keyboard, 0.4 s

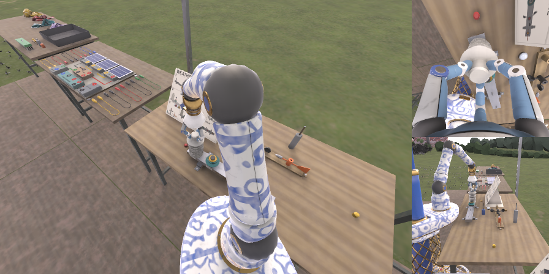R -47 579 488, 0 100 0, 99 0 11, 30, tips 0 -25 146, 19 10 146, -21 11 146. Base. Head -14 50. Camera 755, 0 77 64, 100 0 0

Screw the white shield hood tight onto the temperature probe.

> w1 e45 x15 index 0 1 0
